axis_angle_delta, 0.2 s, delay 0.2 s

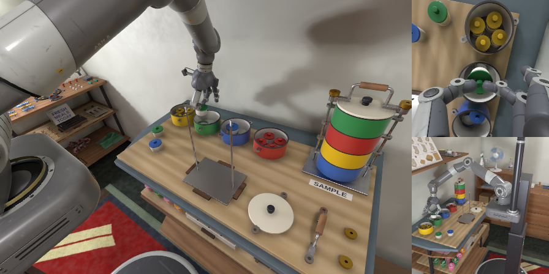R 705 118 140, -4 21 -98, 99 13 -1, 9, tips 0 -18 157, 30 95 176, 0 14 160, -30 96 176. Base. Camera 115 -411 582, 58 52 -62, 60 -79 -11

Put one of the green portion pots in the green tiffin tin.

position: 0.0 0.2 -2.9; rotation: 0.02 -0.92 -0.39 0.2; gripper: 0.0; thumb: 0.0 0.4 -0.2; index: 0.0 0.0 0.0; middle: 0.0 -0.8 -0.4; ring: 0.0 0.0 0.0
base: 0.0 0.0 0.0
